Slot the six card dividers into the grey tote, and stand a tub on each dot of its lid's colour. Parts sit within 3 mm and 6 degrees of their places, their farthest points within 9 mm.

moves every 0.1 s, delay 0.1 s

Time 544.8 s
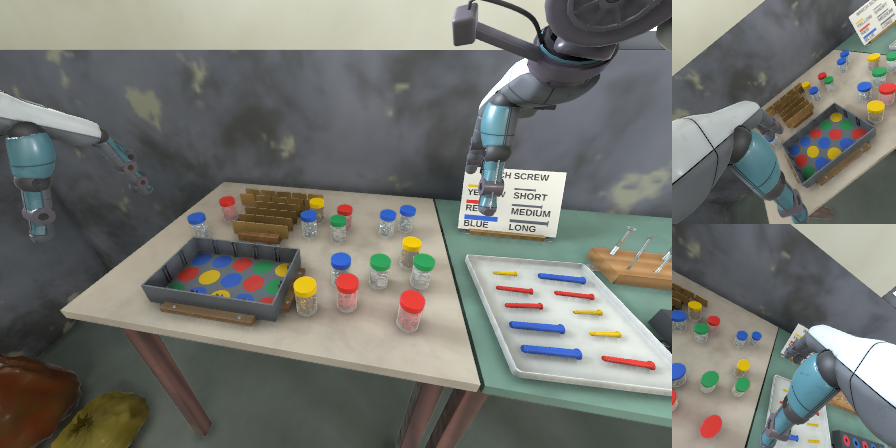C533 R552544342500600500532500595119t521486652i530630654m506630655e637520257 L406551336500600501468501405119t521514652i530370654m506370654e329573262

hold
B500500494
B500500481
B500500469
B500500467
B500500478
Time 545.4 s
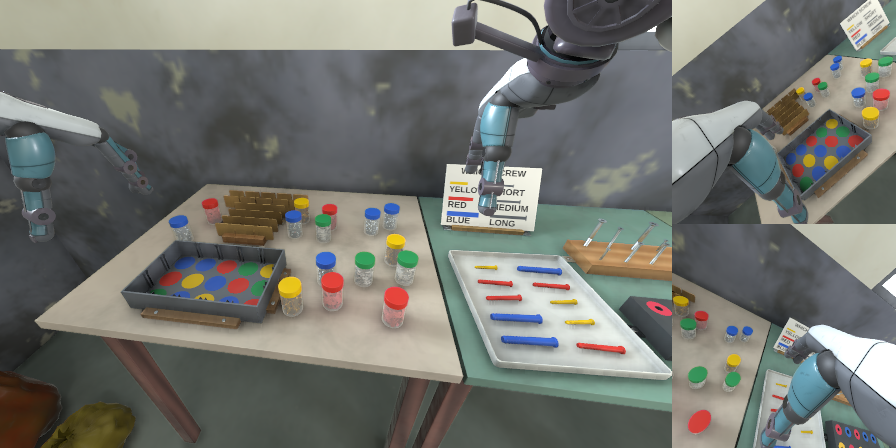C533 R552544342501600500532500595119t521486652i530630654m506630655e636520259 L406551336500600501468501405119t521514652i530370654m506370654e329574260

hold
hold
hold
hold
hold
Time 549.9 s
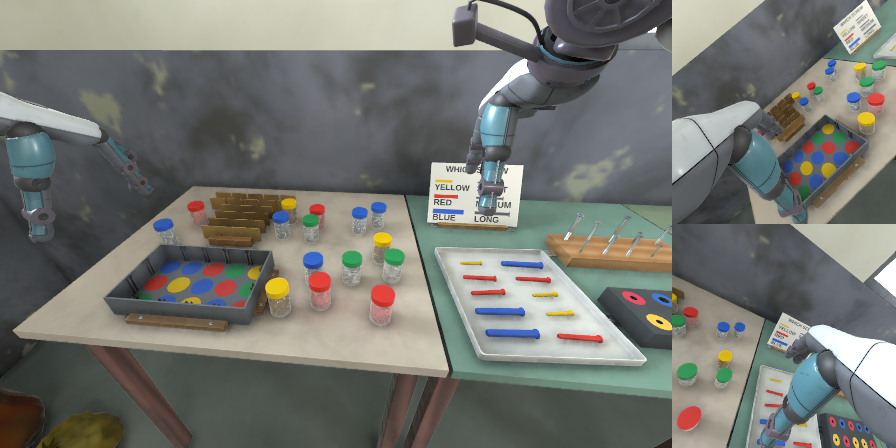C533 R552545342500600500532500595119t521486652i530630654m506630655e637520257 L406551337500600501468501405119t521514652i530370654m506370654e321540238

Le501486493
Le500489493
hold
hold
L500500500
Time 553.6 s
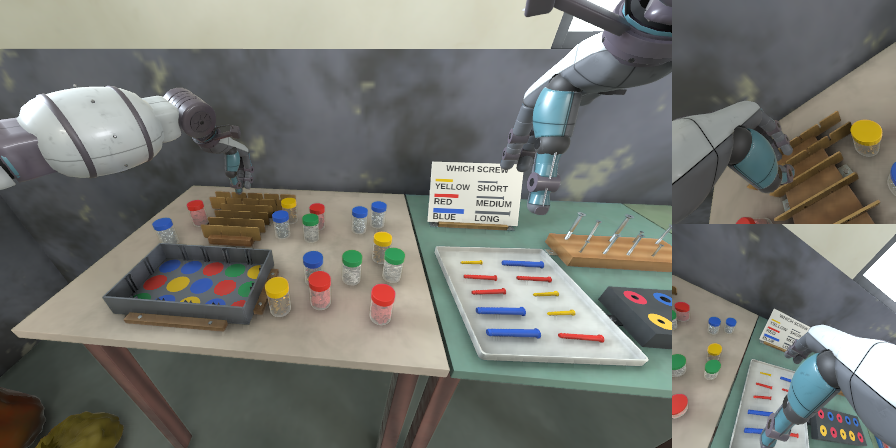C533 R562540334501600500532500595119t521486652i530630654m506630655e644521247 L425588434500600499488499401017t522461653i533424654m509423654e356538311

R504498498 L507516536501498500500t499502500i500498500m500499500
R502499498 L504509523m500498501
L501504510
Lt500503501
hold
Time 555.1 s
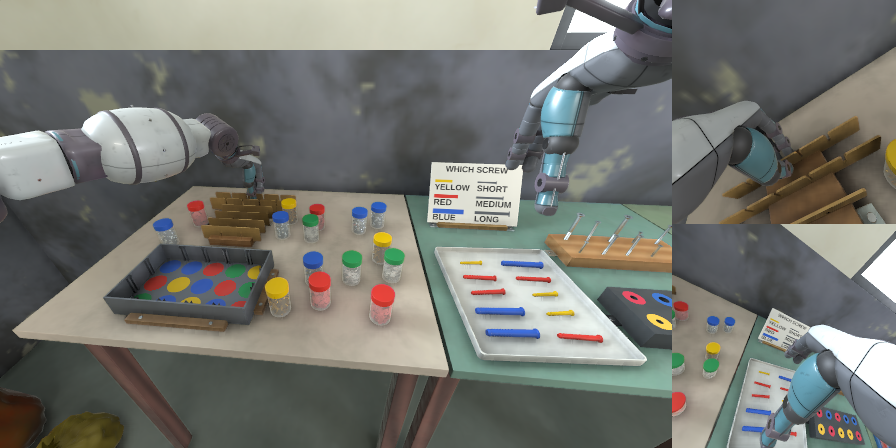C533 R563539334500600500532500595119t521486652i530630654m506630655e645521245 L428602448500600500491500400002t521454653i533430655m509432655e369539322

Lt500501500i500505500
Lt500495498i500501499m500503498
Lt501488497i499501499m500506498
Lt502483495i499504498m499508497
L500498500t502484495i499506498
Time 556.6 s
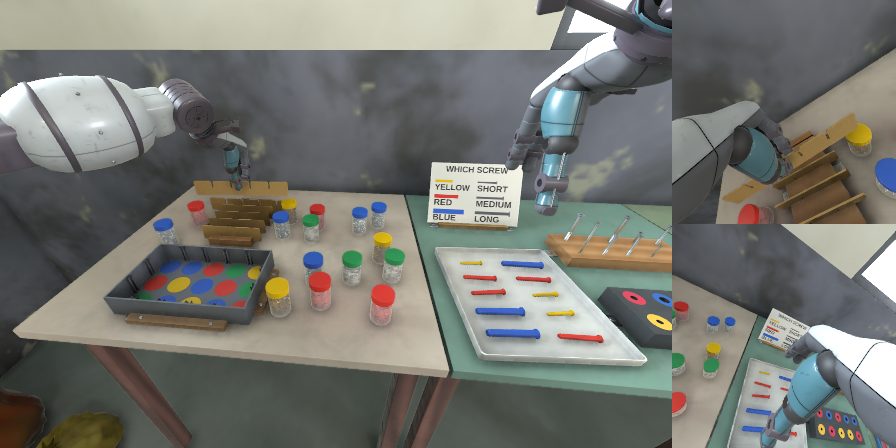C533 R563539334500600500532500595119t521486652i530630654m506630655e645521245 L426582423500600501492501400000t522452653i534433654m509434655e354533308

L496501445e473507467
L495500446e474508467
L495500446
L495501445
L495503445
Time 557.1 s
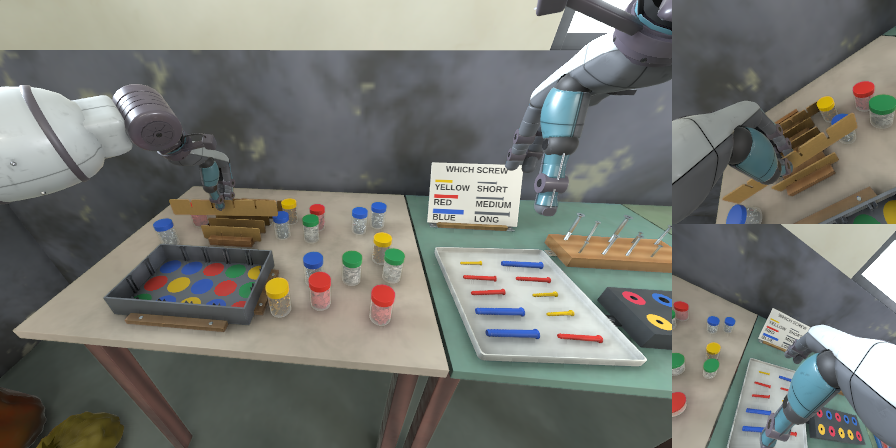C533 R563540334500600500532500595119t521486652i530630654m506630655e645521245 L423582395500600501492501400000t522452653i534433654m509434655e339537289

L495504446
L495507446
L495509446
L495510446
L496509448
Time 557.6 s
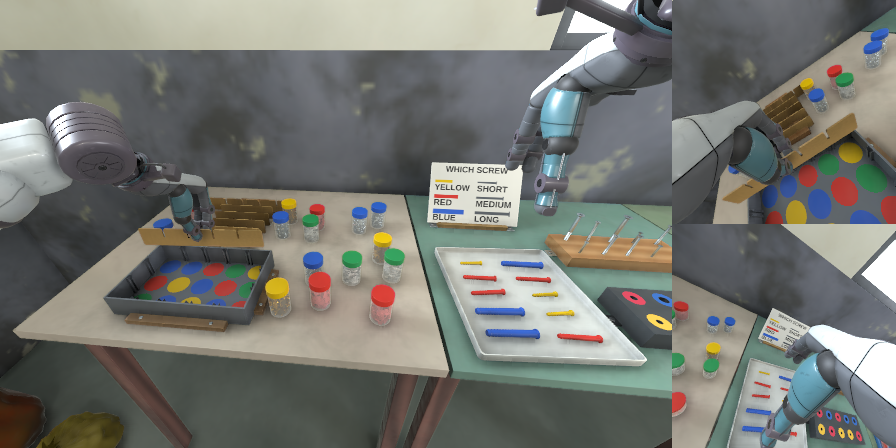C533 R563540334500600500532500595119t521486652i530630654m506630655e645521245 L421585366500600501492501400000t522452653i534433654m509434655e328543269

L496508457
L497506468e493507476
L499504483e496502487
L500502495e499499497
hold
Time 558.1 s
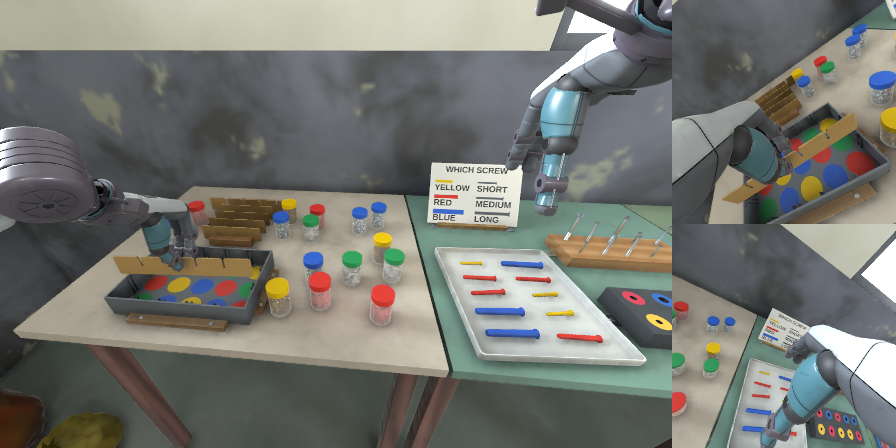C533 R564540334500600500532500595119t521486652i530630654m506630655e645521245 L419588349500600501491501400000t522452653i534433654m509434655e324549254

hold
L499505501500503503500
L499509502500505505500
L499510502500504503500
L500509501
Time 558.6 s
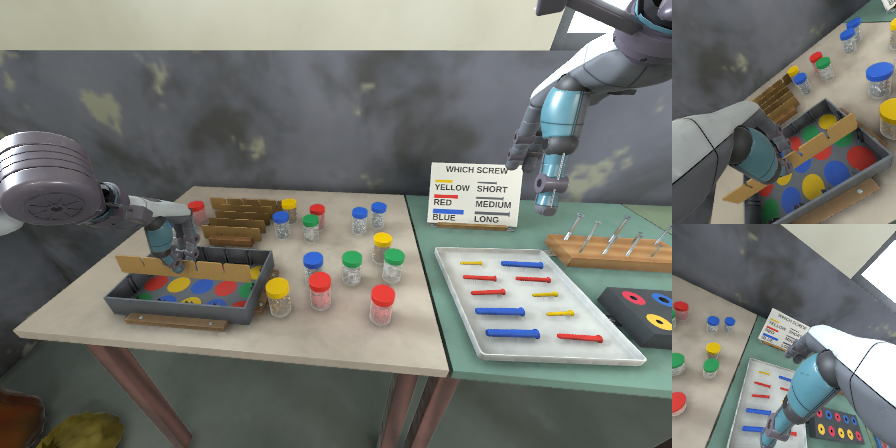C533 R563540334501600500532500595119t521486652i530630654m506630655e645521245 L419591350496600500487500401000t522452653i534433654m509434655e324548255

L502507500
L504505499
L503506499t501485495m499509495
L500508500500500498500
L498512500
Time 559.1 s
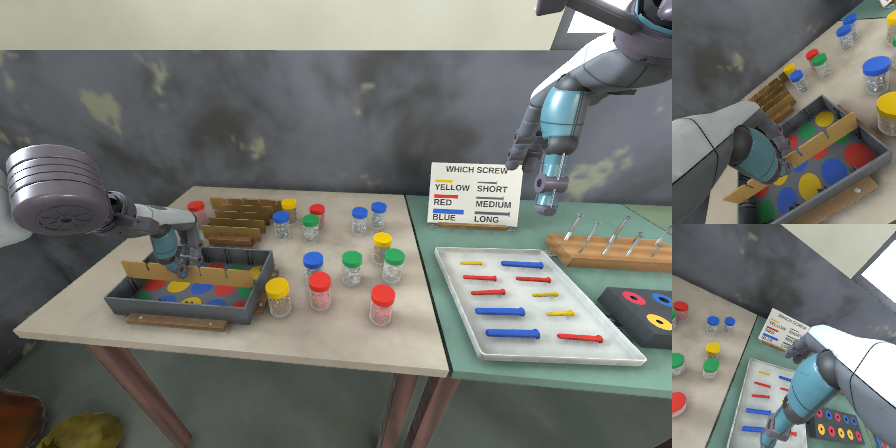C533 R563540334500600500532500595119t521486652i530630654m506630655e645521245 L420594350496600500486500401000t522452653i534433654m510434655e324548256

L497515499500500498500
L498518499
L499519499
L500518499
L499516499
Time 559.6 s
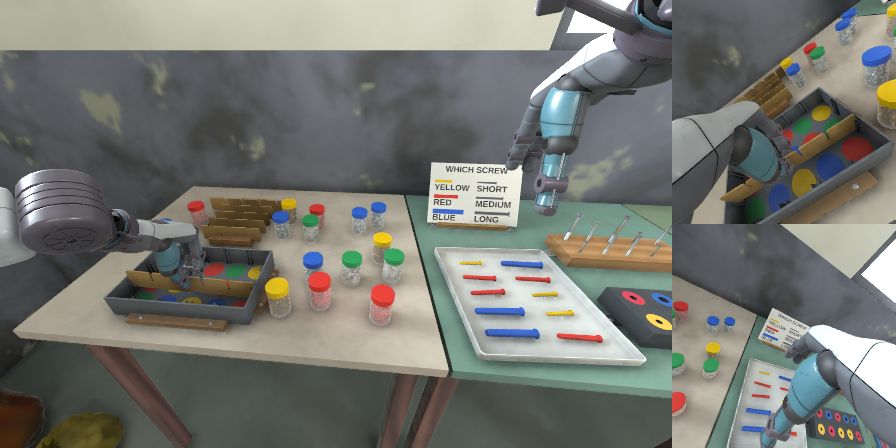C533 R563540334500600500532500595119t521486652i530630654m506630655e644521245 L419602349499600500486500401000t522452653i534433654m510434654e323549253

L499511499
hold
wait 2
L499503500t500493498i499503499m499505498
L499502500499499500500t500499500i500500501m500501500
Lt500501500i500499500m500499500
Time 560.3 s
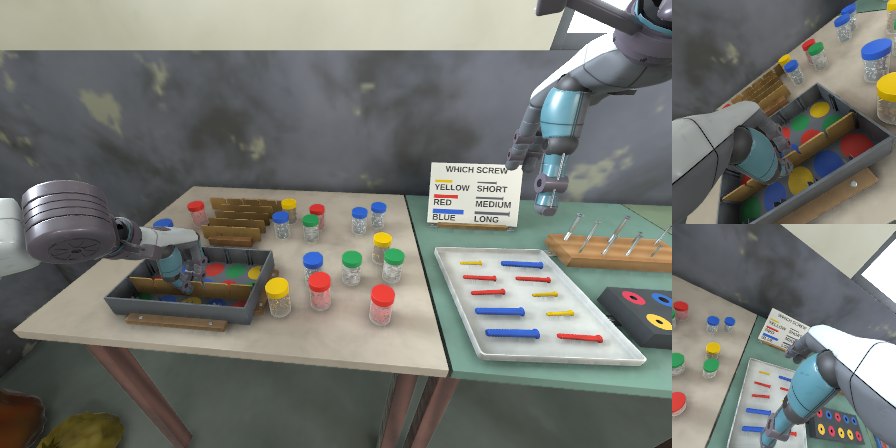C533 R563540334500600500532500595119t521486652i530630654m506630655e644521245 L419605349499600501486500401000t522452653i534433654m510434654e323550253

L500502500
Lt500501499i500499499m500499499
L500499500t500501500i500498500m500499500
L500490500t500505500i500495500m500495500
L500479502t500508500i500492500m500489500
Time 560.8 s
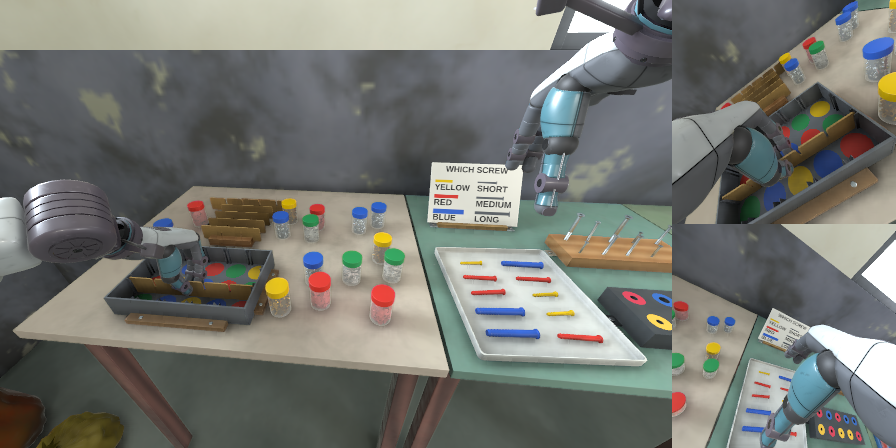C533 R563540334500600500532500595119t521486652i530630654m506630655e645521245 L419605349499600500487499401002t522454653i534431655m510432654e323549253

L501472513m499491500
L502472526
L504481540500499500500
L505492548
L505499552
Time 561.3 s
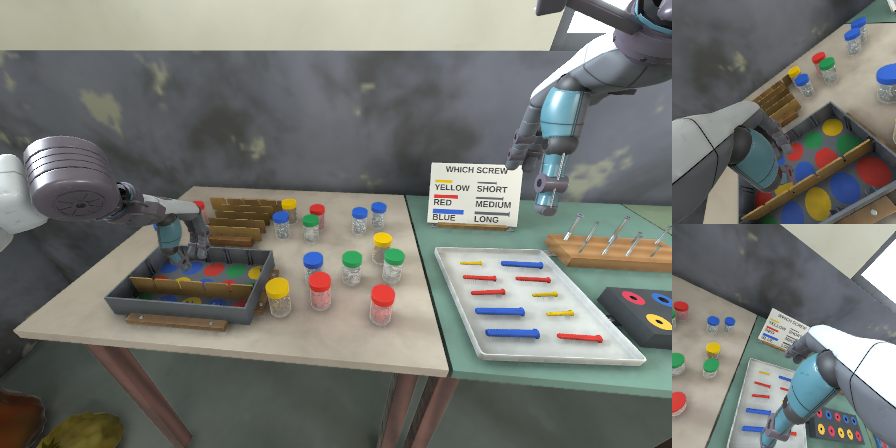C533 R563539334501600500532500595119t521486652i530630654m506630655e645521245 L420593359499600500488500401019t522462653i534423654m509422655e326547262

L505501552
L505502551501499500500
Re501500500 L505502552e518493535
L505502552
L505503552
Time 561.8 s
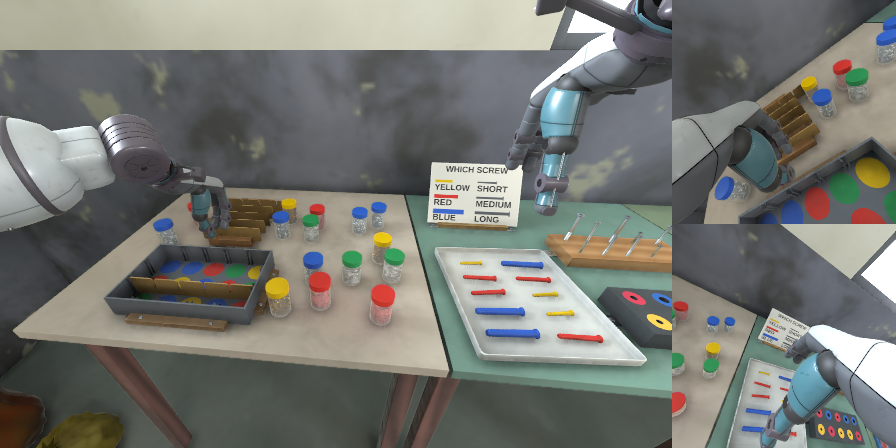C533 R563539334501600500532500595119t521486652i530630654m506630655e645521245 L422592387499600499489499401019t522462653i534423655m509422655e334540282

L504501553502499500500
L504502552
Re500500500 L505502552501499500500e525496532
L505502552e527498532
L505503552501499499500e528498531
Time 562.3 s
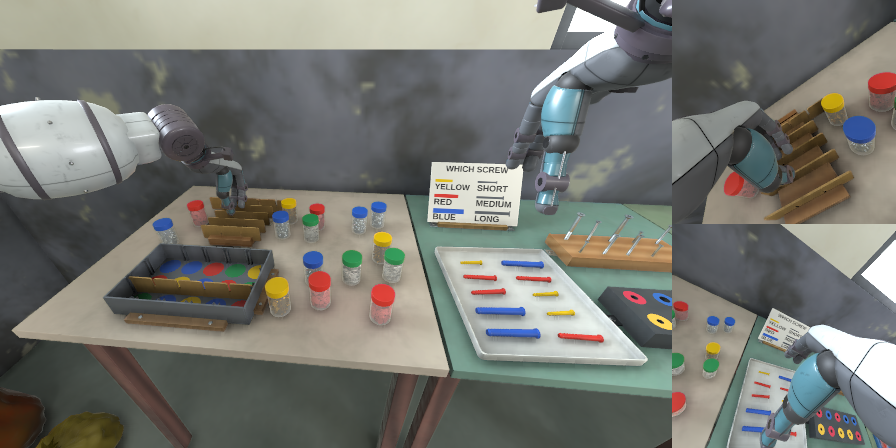C533 R563539334501600500532500595119t521486652i530630654m506630655e644520245 L425592414499600499490499401019t522462653i534423655m509422655e347535300

L504502550e530497531
L503502541e525499524
L502501530
L500501515
L499501505
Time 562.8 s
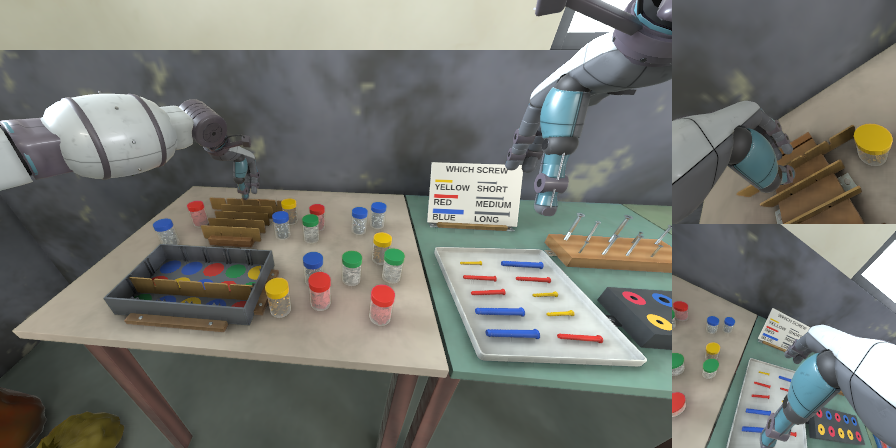C533 R563540334501600500532500595119t521486652i530630654m506630655e644521245 L427594437500600499490499400019t522462653i534423655m509422655e361535315

L499501500
hold
L500502500t500499500i500502500m500502500
L499511499500499500500t500495500i500505500m500505500
L499521499m500505500
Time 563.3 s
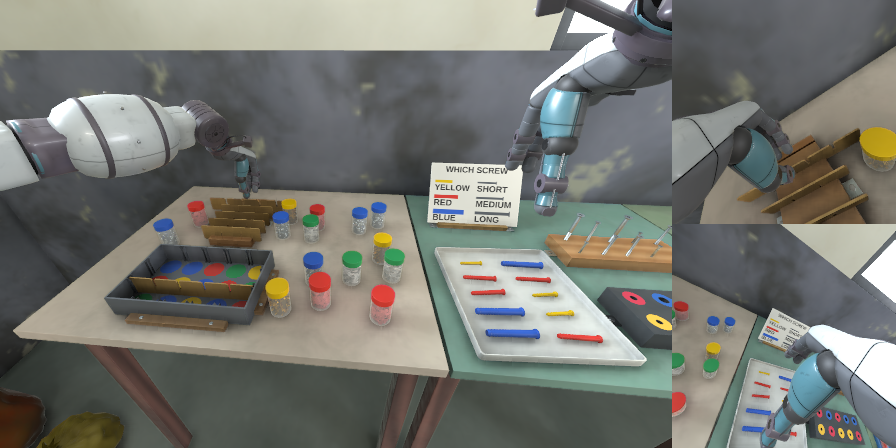C533 R563540334500600500532500595119t521486652i530630654m506630655e645521245 L427594439500600500491500400019t522462653i534423655m509422655e362535315

L499523499i500505500m500505500
L500517500t499496500i500505500m500505500
L500509500i500505500m500505500
Lt500496500i500505500m500506500
Lt500496500i500505500m500505500
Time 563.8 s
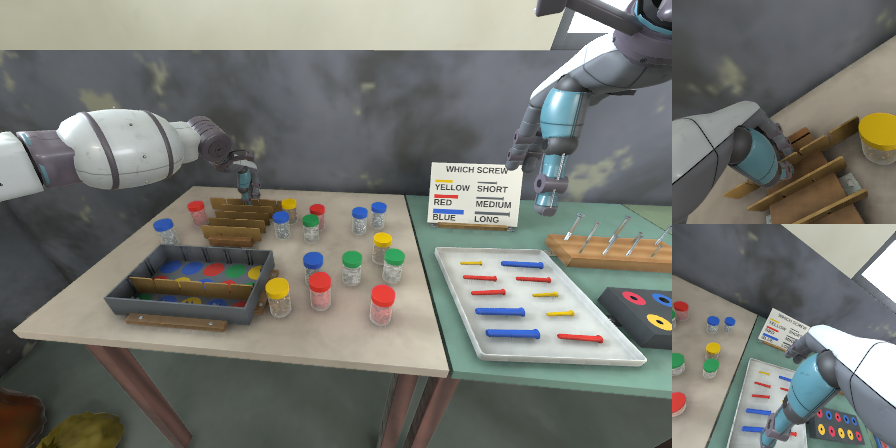C533 R564540334500600500532500595119t521486652i530630654m506630655e645521245 L427603438500600500491500400004t521455653i534431655m509430655e362537316

Lt500501500i500502500m500501500
Lt501495498i499502498m500502498
Lt501489496i498505498m499505497
Lt502484494i498506497m499506496
Lt502486496m499506497
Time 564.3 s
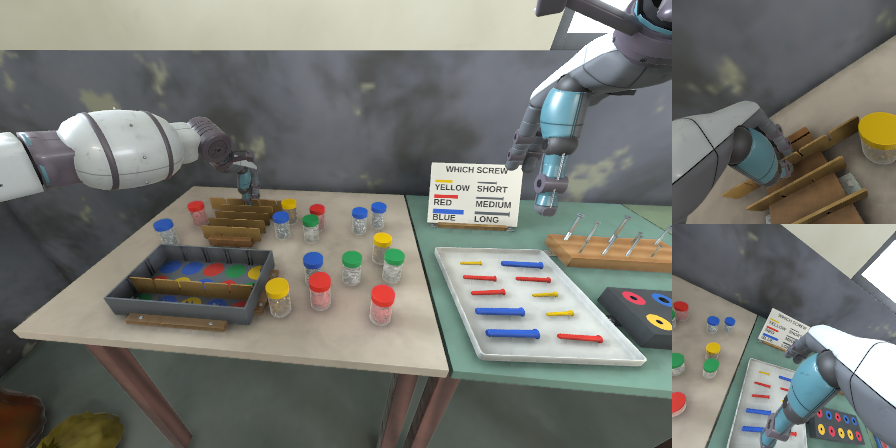C533 R563540334500600500532500595119t521486652i530630654m506630655e645521245 L427603438500600500491500400000t521453653i534434654m509434654e362537316

Li499507497
L500498500
L500488500t501487496m500507497
L500475499e499494499
L500460497e498491498
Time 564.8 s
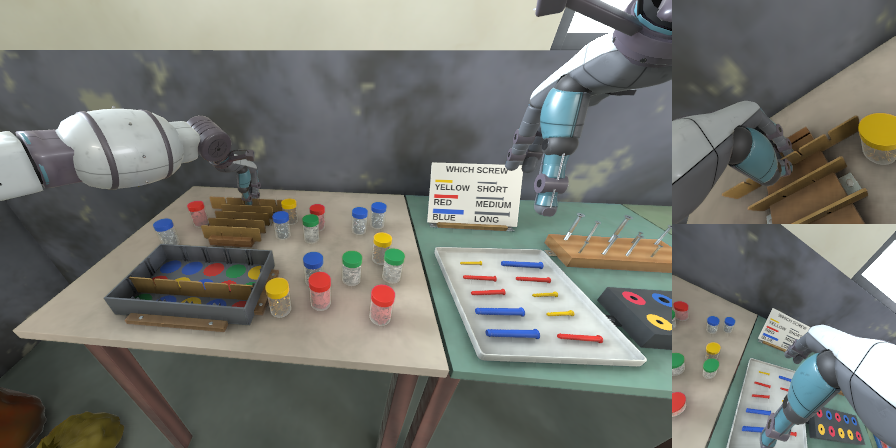C533 R563540334500600500532500595119t521486652i530630654m506630655e645521245 L427601438500600500491500400000t521452653i534434654m509434654e362536315

L499453492e495488495
L498458478e486490486
L497473462e476496476
L495488451e471502471
L494497447
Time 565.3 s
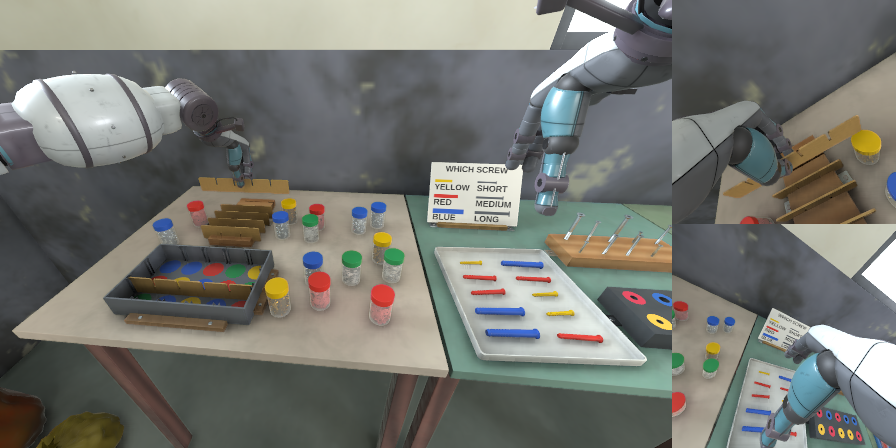C533 R563539334500600500532500595119t521486652i530630654m506630655e644521245 L426581429500600500491500400000t521452653i534434654m510434654e355532309

L495502445
L495503444
L495504444
L495504445
L495505445
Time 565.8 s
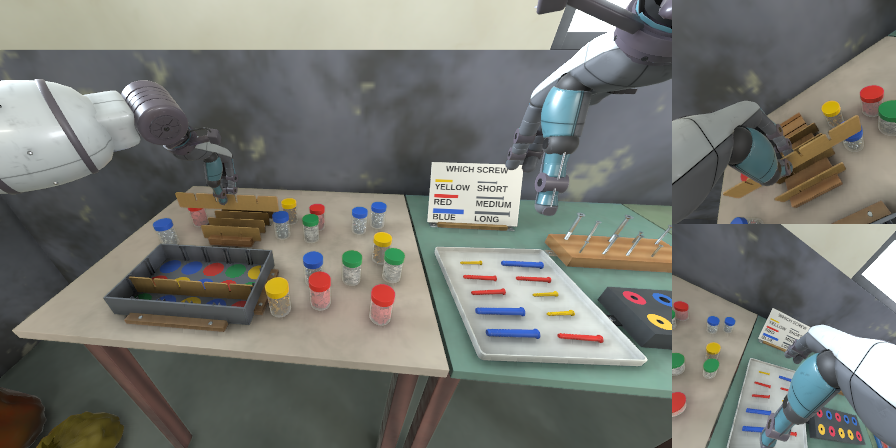C533 R563539334500600500532500595119t521486652i530630654m506630655e645521245 L423581400500600501492501400000t521452653i534434654m510434654e340535291

L495507445
L495511445
L496513448
L496512457
L497510468
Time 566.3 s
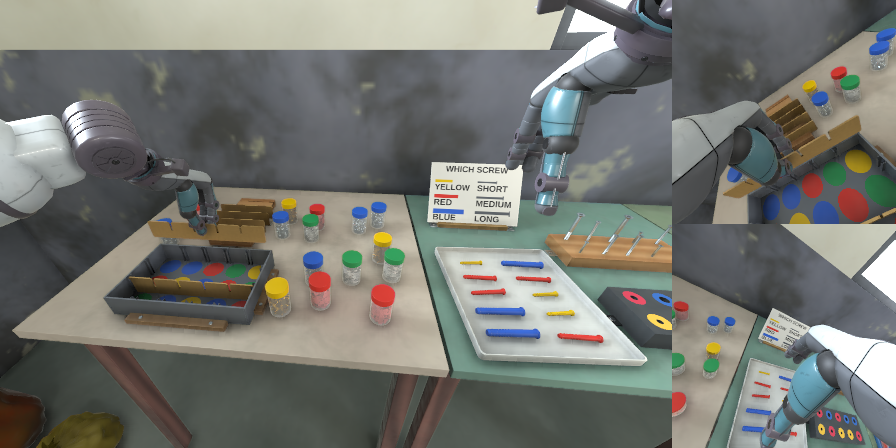C533 R563539334500600500532500595119t521486652i530630654m506630655e645521245 L421586372500600501492501400000t521452653i534434654m510434654e329543271

L499506483
hold
L500501500
hold
hold
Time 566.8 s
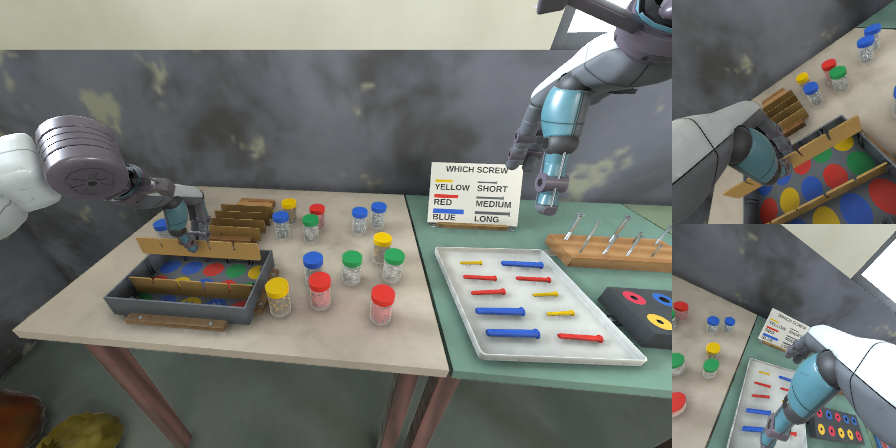C533 R563539334500600500532500595119t521486652i530630654m506630655e645521245 L420588363500600500491500400000t521452653i534434654m510434654e327546265

hold
L500504501500500503500
L499509501501499505500
L500511501
L501509500
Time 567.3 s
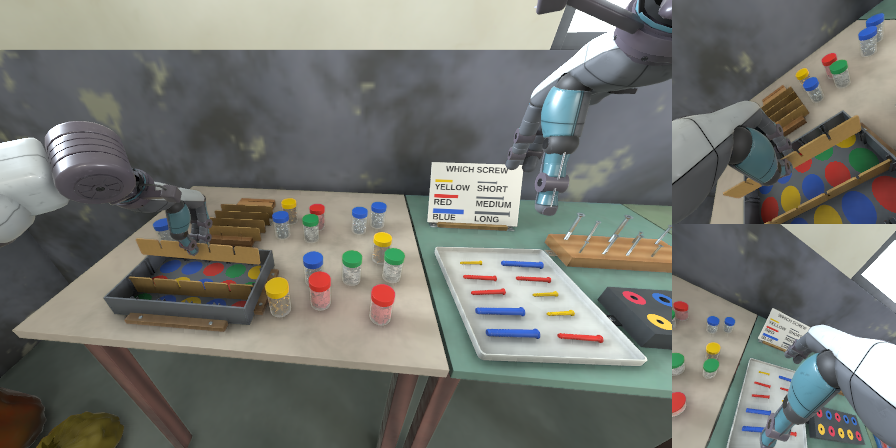C533 R563539334500600500532500595119t521486652i530630654m506630655e645521245 L420591363496600500492500400000t521452653i534434654m510434654e327545266

L502507500500500501500
L503506500
L503506500500500499500
L500507500500500498500
L498511499499500498500
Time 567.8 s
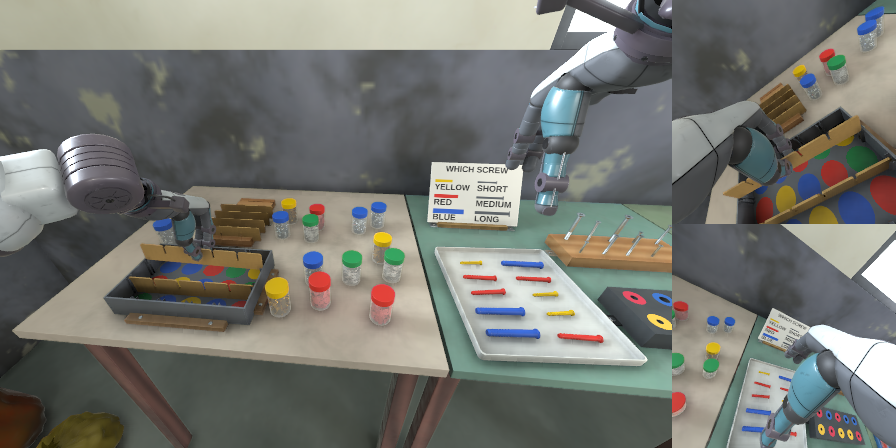C533 R563539334500600500532500595119t521486652i530630654m506630655e644521245 L421594363496600501492500400000t521452653i534434654m510434654e328545267

L497515499499500498500
L498517499
L499517499
L500516499
L500514499
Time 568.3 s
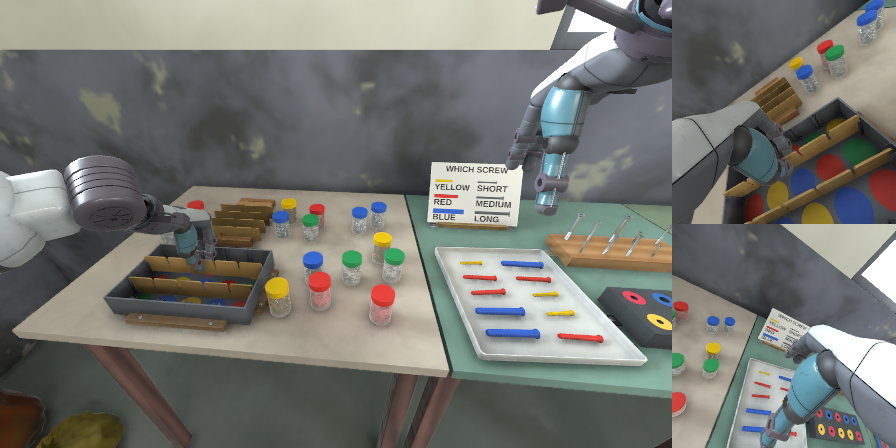C533 R563539334500600500532500595119t521486652i530630654m506630655e645521245 L420602363498600500492500400000t521452653i534434654m510434654e327546265

L500508500
hold
L499504500500500500500t502487495i498506498
hold
Lt501490497i499504499m499506498
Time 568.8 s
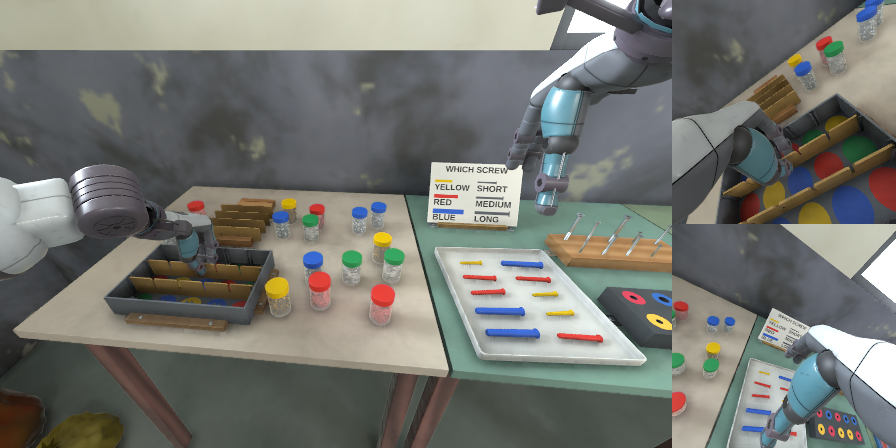C533 R563539334500600500532500595119t521486652i530630654m506630655e644521245 L420605363498600500492500400000t521452652i534434654m510434654e327547266

L500503499t500497499i500502499m500502499
L500502499500499500500t500500501i501500500m500499500
Lt500501500i500499500
Li500499500m500499500
L500501500t500501500i500499500m500499500
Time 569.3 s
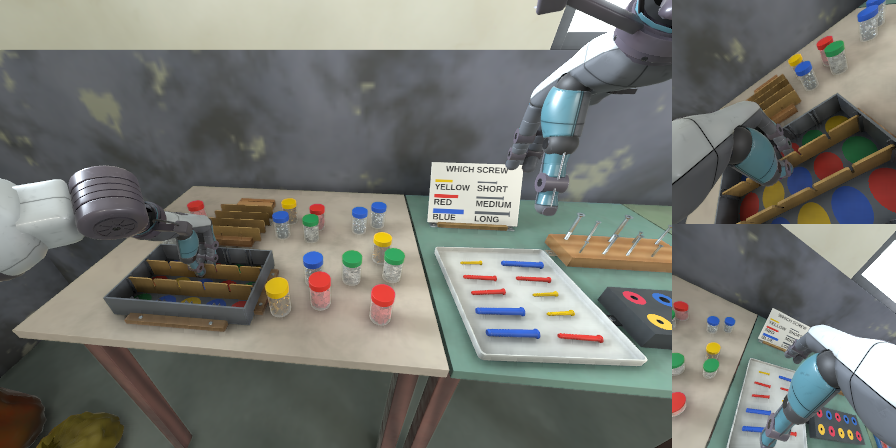C533 R563539334500600500532500595119t521486652i530630654m506630655e645521245 L420605363498600500493500400001t521454653i534433655m510432654e327547265

L500498500t500503500i500497500m500497500
L500489501t500507500i500492500m500491500
L500479503t500508500i500491500m500491500
L501473512t500505500m499494500
L502472524
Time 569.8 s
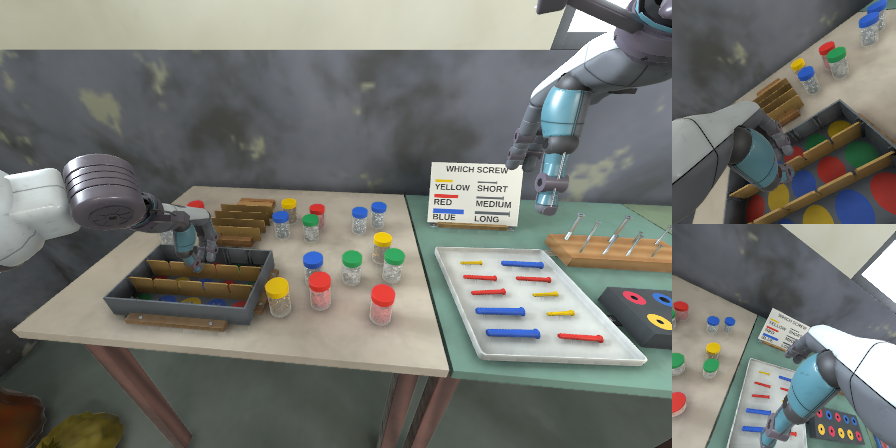C533 R563539334500600500532500595119t521486652i530630654m506630655e645521245 L420599364498600501493500400017t521461653i534425654m510423654e327546266

L504481538
L505491548
Re501500500 L505499551500501499500e517490535
Re500500501 L505501551e518494534
L504503551
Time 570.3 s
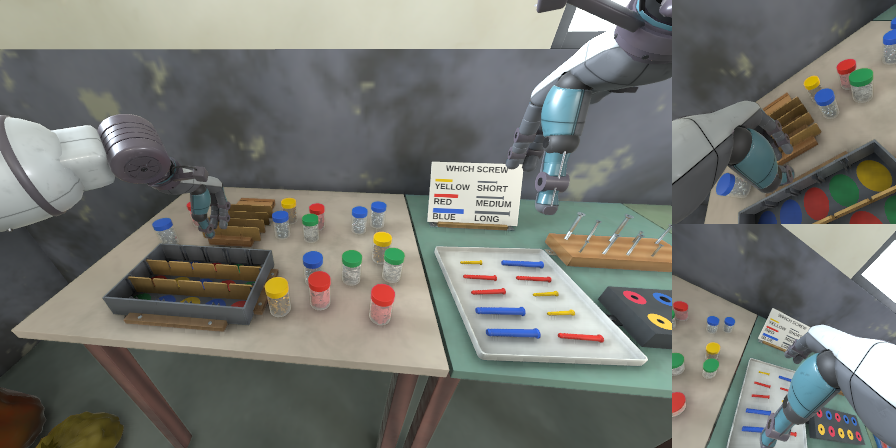C533 R563539334501600500532500595119t521486652i530630654m506630655e644520245 L422592386499600499492499400019t521462653i534423654m509423654e333539280

L505502552
L505502551501501500500
L505502551
L504502551e525495531
Re500502501 L504502549501500500500e526498530
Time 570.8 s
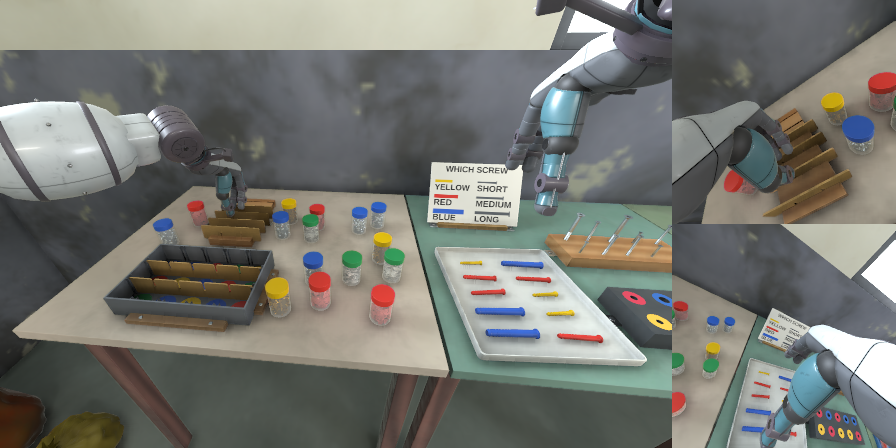C533 R563539334501600500532500595119t521486652i530630654m506630655e644521245 L425593413499600499491499400019t521462653i534423654m509423654e345535298

L504503540
L503501529
L501502515
hold
hold
